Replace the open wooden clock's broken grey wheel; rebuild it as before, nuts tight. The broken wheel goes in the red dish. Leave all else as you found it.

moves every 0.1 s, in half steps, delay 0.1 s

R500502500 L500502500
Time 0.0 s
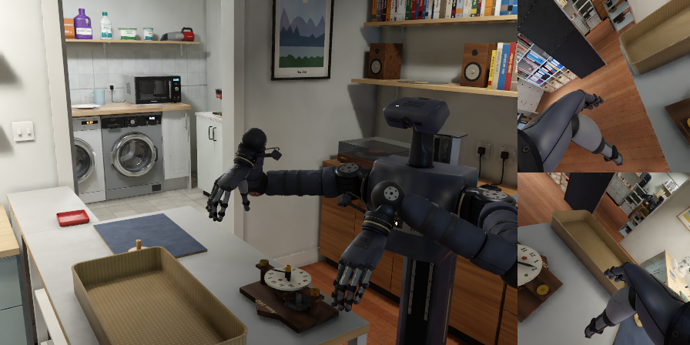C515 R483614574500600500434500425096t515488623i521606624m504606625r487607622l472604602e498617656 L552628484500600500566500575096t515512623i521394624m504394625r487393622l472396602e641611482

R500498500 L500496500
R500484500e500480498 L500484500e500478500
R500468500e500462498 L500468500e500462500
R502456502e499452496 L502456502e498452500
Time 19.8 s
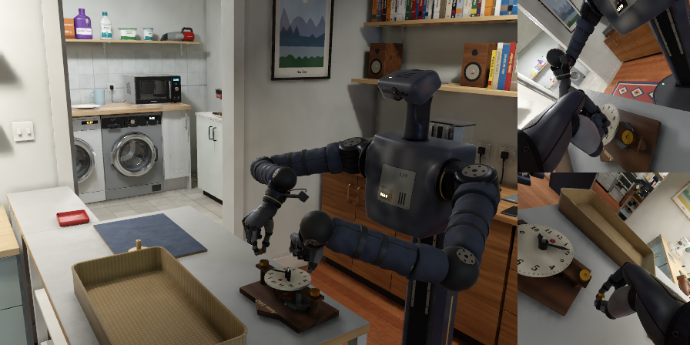C515 R501647575500600500421500438003t516533625i516557626m506545562r490543556l478542551e506608670 L534634523495598520484519403000t521456580i517453624m506456574r490460566l478462560e603612485

R492582512502504500500i501490497 L511508483473562500500e455428510
R497568505 L511506485475558499500e461428511
R500550502 L511504487482548500500e473442508
R502532502 L508504492486534501500e481458506
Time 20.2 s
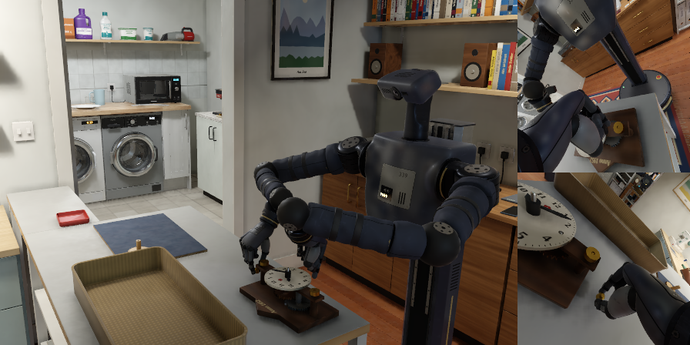C515 R500662577500600501420501440003t516533625i516557626m506545562r490543556l478542551e508614672 L536635519500600504444503417000t521456580i517453624m506456574r490460566l478462560e595598487

R502516500 L503504495492518500500e493474504
hold
hold
hold
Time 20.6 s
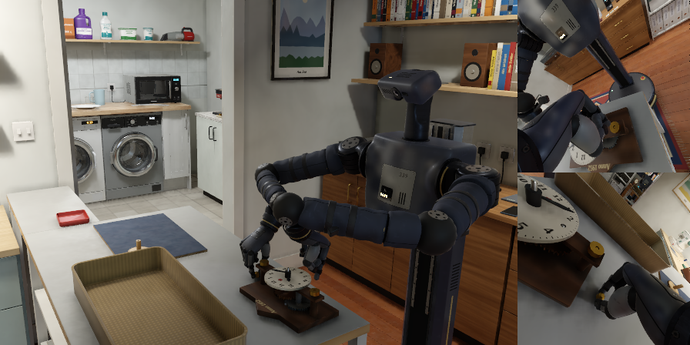C515 R500663577500600500420500440003t516533625i516557626m506545562r490543556l478542551e509614672 L537635518500600500438500422000t521456580i517453624m506456574r490460566l478462560e594595488

L500502500i500498501
Lt500499505i499490503m500500504
Lt498508529i499477505m499497520
Lt495532543i501460503m499477542l500499500
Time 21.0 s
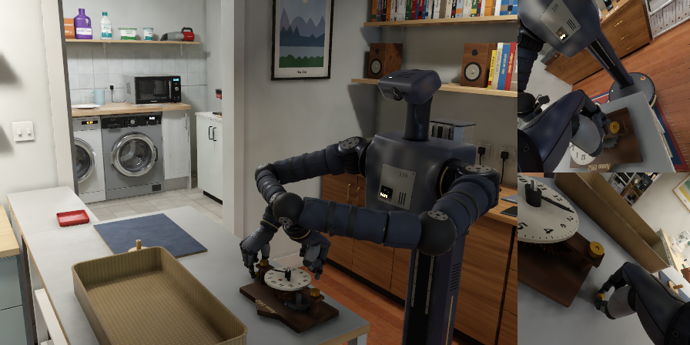C515 R500663577500600500420500440003t516533625i516557626m506545562r490543556l478542551e509614672 L537635518500600500438500422000t521456591i516442627m506457582r490460566l478462560e594595488

Lt495550534i504455498m500445543l501499500
Lt496547513i506467496m501449527
Lt499525500i504487497m501468507
Lt500510498i503493498m501484500
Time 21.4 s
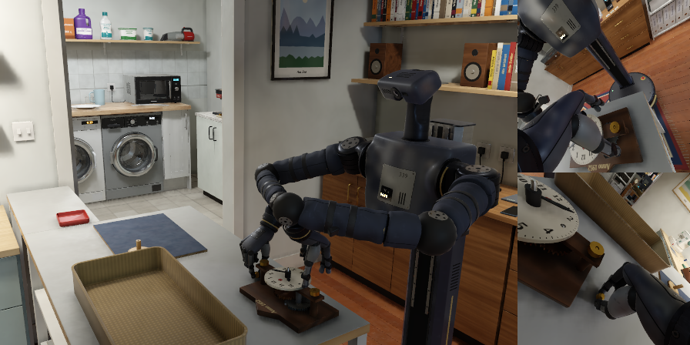C515 R500663577500600500420500440003t516533625i516557626m506545562r490543556l478542551e509614672 L537635518500600500438500422093t515508624i522398626m506403626r490460566l478461560e594595488

Lt500504499
Rt500510497
Rt500508498i501492497 Lt500493501i501505501m500503499
Rt500503499i500497499 Lt500489501i500512501m500511499
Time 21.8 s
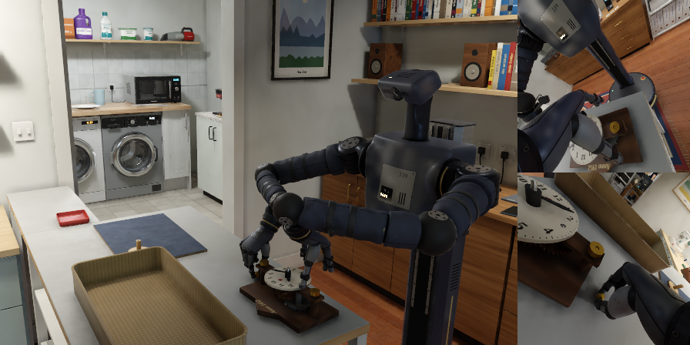C515 R500663577500600500420500440003t515533625i516557626m506545562r490543556l478542551e509614672 L537635518500600500438500422096t515510624i523396625m506395625r490460566l479461560e594595488

Rt501499500i500501500 Lt500487501i500513501m500511500e500486498
Rt501498500i500502500e498494500 Lt500488500i500511500m500513500
Rt501498500i500504500 Lt500488500i500511500m500512500
Rt500497500i499505500 Lt500488500i500510500m500512500e498488500
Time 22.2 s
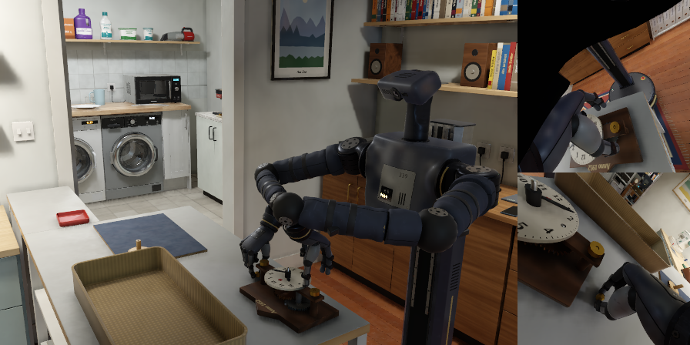C515 R500663577500600500420500440006t516530625i516558626m506545562r490543556l478542551e509614672 L537635518500600500438500422066t515493625i523413626m506412625r490460566l479461560e594593488

R500504500t500490500i499515500m500500502r500499502l500499501 Lt500489500i500511500m500512500
R500488500t500488499i499516499m500499507r500498506l500498505 Lt500497500i500500499m500501500r500500499l500500499e500482498
R500466500t499492499i499514499m500499505r500499504l500499504 L500504500i500502500m500502500r500501500
R500446500t499500500i500503500m500499508r500499507l501499506 Lt500501500i500501500m500501500r500501500
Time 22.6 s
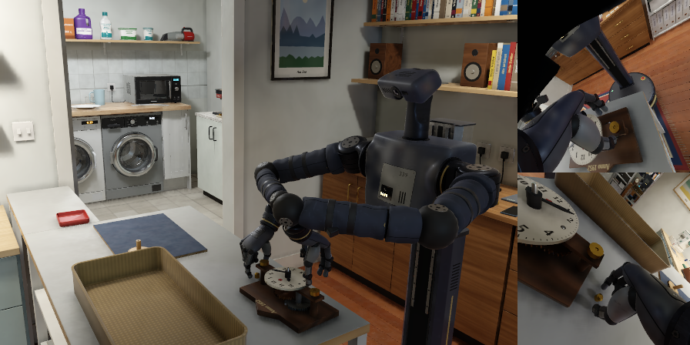C515 R500660577500600501420500440024t515520624i515574625m506544568r490541560l478540554e508613672 L537635518500600500438500422052t515486625i523419625m506419625r490460566l478461559e594591487

R500442500t500504501i500497501m500500506 Lt500495500i500505500m500505500r500500499l501500499
R500464500t500504500r500499504l501499504 Lt499500500i501500500m500501500r500499500l501500500
R500490500i500497500m500500502r500500502 Lt500495500i500502500m500502500r500499500
R500500500i500498500 Lt500499500l500500501
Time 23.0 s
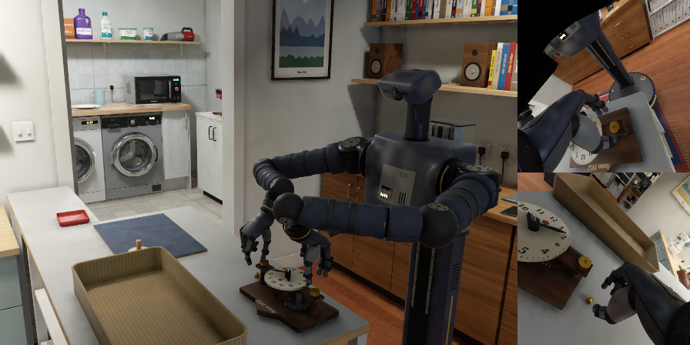C515 R500651577500600501420500440019t515523624i515571626m506543573r490540565l479539559e507610672 L537635518500600500438500422046t515484625i524422625m506423625r490460566l479461559e594591487

Lt500496500i500503500m500502500l500501500
Lt500501500i500501500m500501500l500500501
hold
R502502500 Lm500499500
hold
R502502500 Ll500500499
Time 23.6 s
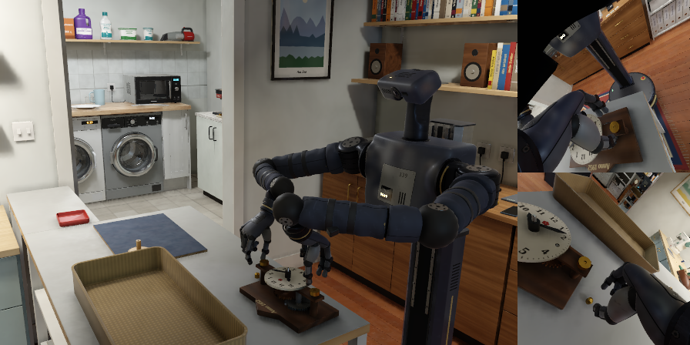C515 R500651577500600501420500440018t515524624i515570626m506543574r490540566l479539560e507609672 L537635518500600500438500422044t515483625i524424625m506423625r490459566l478461560e594591487

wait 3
Rt500497501i500504501m500500504
Rt500487502i502515502m499502518
Rt500475501i505525500m498522540
Rt500470498i504527497m498550544
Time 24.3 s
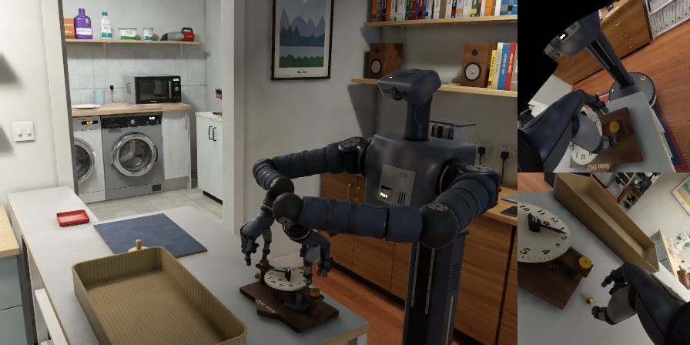C515 R500651577500600501420500440041t515510626i517586627m505547597r490540566l479539560e507610672 L537635518500600500438500422044t515483625i524424625m506423625r490459566l478461559e594591487

Rt500477497i506519497m501558529
Ri505510498m502537508
Rt500496499m502518500
Ri501501500
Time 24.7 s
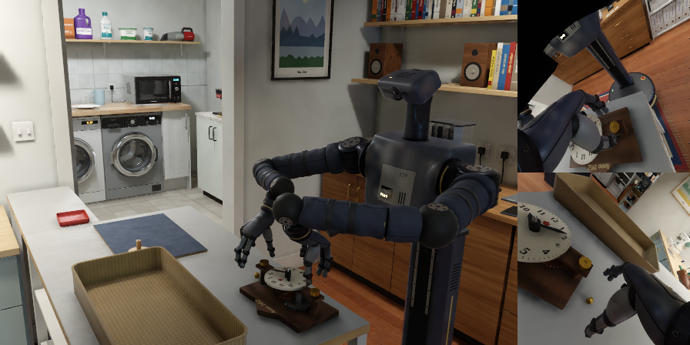C515 R500651577500600501420500440096t515488623i524605624m506603625r490540566l479539560e507610672 L537635518500600500438500422044t515483625i524424625m506423625r490459566l478461559e594591487

R500500500500502500500t500503501i500495501m500496500
R501484496500512500500t500511501i500484501m500488500
R504462489498524500500t500511501m500488500
R508450480500536500500t500512500i500489500m500488500
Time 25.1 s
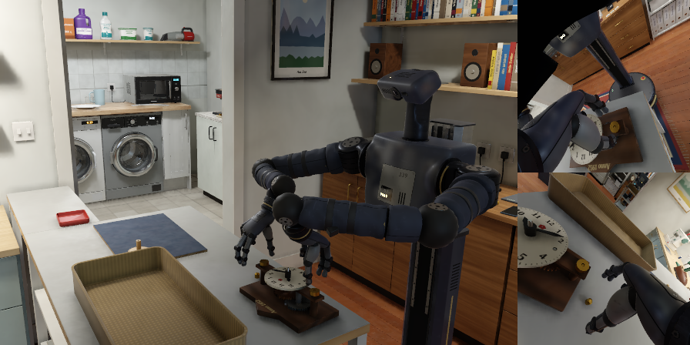C515 R501647576500600500415500447081t515497625i524591625m506595625r490540566l479539560e506609668 L537635518500600500438500422044t515483625i524424625m506423625r490459566l478461559e594591487

R510446471500548500500t500511500i500488500m500488500e478484411
R510460471500558500500t500512500i500488500m500488500e480474402
R509480475502562500500t500512500i500495500m500489500e483460407
R507490478502564500500t500510500i500496500m500495500e489452412
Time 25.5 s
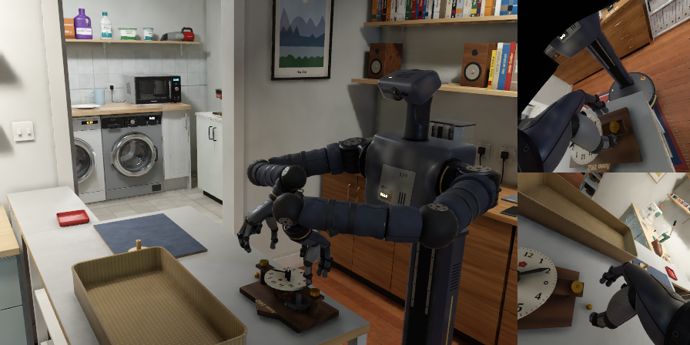C515 R503638570500600500401500487053t515512624i524579625m506580625r490540566l479539560e502604649 L537635518500600500438500422044t515483625i524424625m506423625r490459566l478461559e594591487

R507494476500564500500t500503500i500497500m500496500e493436415
R508494474500564500500t500503500e498412418
R508494474500564500500t500503500i500498500m500497500r500500499l500500499e507406421 Le498500500
R508492474500564502500t500501500i500499500m500499500r500500501l500501500e515416423 Le500490498
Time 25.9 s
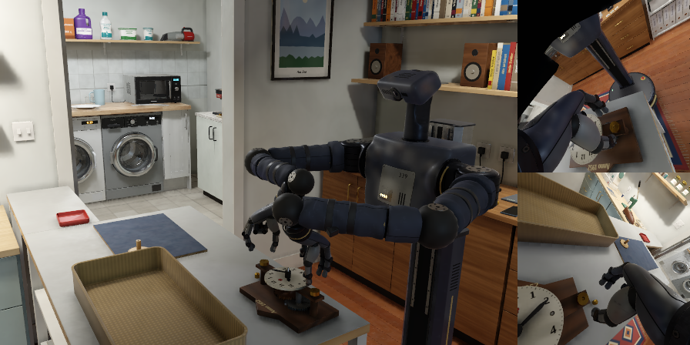C515 R504636564500600500406500535044t515517624i524576626m506576625r490540566l479539559e501588631 L537635518500600500438500422044t515483625i524424625m506423625r490459566l478461559e594591487

R508494474500562500500r500500501e521432430
R507496478500550500500i500501500m500501500e520456444
R505498485500536500500e516472462
R503500493500520500500r500500499e510484479
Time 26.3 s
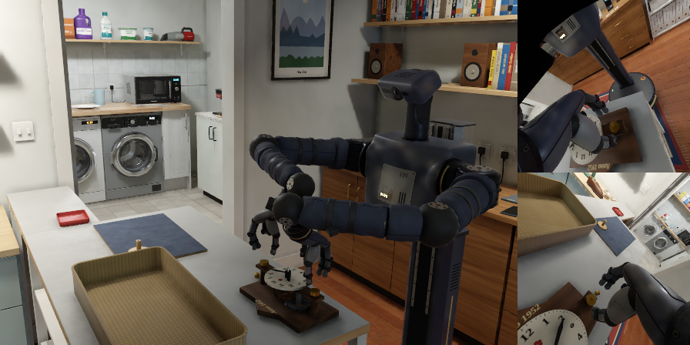C515 R506635560500600500427499568044t515517624i524576626m506576625r490540567l479540560e506577618 L537635518500600500438500422044t515483625i524424625m506423625r490459566l478461559e594590487

Rl500499500
hold
R500502500
Rt500504500i500496500m500496500 Lt500496500i500504500m500503500
R500510500t500505500i500495500m500495500 L500510500t500494500i500505500m500505500
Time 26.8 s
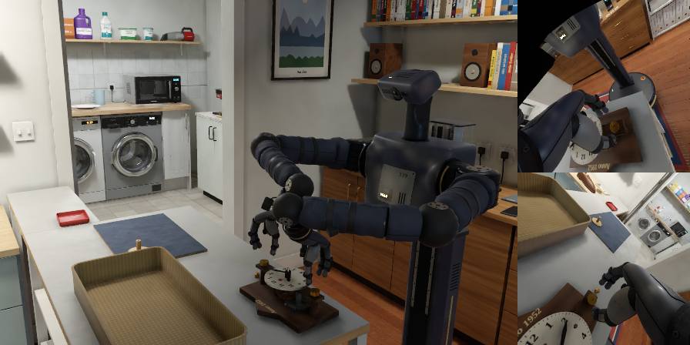C515 R506635559500600500428499570044t515517624i524576626m506576625r490540566l478539560e506577618 L537635518500600500438500422044t515483625i524424625m506424625r490459566l478461559e594590487

R500518500t500505500i500495500m500495500e500492502 L500518500i500505500m500505500
R500526500t500505500i500495500m500495500e503484497 L500526500t500495500i500505500m500505500
R500530498t500504500i500495500m500495500e505482495 L500530500t500495500i500505500m500505500
R500532498t500505500i500494500m500495500e505490493 L500532500t500495500i500505500m500505500
